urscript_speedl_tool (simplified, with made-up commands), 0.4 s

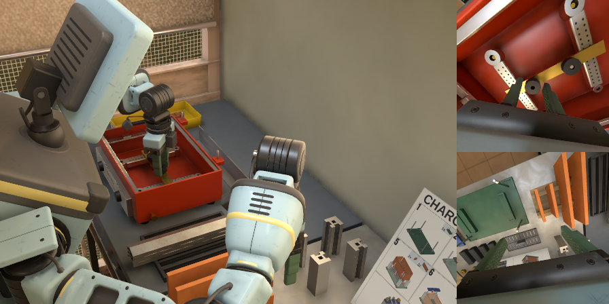R 88 701 776, 0 100 0, -37 0 93, 110. L -182 865 1318, 0 100 0, 28 0 96, 41. Base. Camera 943, 0 53 85, 100 0 0

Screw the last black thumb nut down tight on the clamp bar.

right: speedl(in_tool([0.000, 0.000, 0.000, 0.00, 0.00, 0.00]), a=5)
right: rq_move(0)
left: speedl(in_tool([0.000, 0.000, -0.002, 0.00, 0.01, -1.95]), a=5)
left: rq_move(160)
set_base([0.000, 0.000, 0.000])
